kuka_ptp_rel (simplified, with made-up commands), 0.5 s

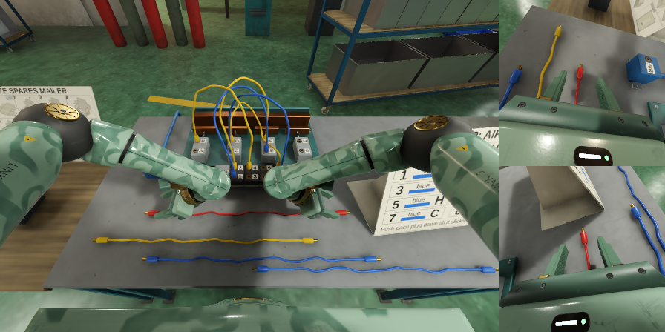R joints 84 16 -124 95 126 -142 53, 386 -243 55, 0 -81 -58, -100 0 0, 56. L joints 88 16 -129 98 124 -134 49, 381 256 60, 0 82 -58, 100 -1 0, 56. Torso joints 392. Base. Head 0 52. Camera 124 0 573, 62 0 -78, 0 -100 0

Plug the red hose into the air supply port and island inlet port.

R: PTP_REL {A1 -0.87, A2 1.57, A3 -0.21, A4 0.61, A5 -2.22, A6 0.42, A7 -0.15}
R: GRIP(29.0)
L: PTP_REL {A1 -1.20, A2 1.82, A3 0.06, A4 -0.22, A5 -2.63, A6 0.47, A7 -1.24}
L: GRIP(28.8)
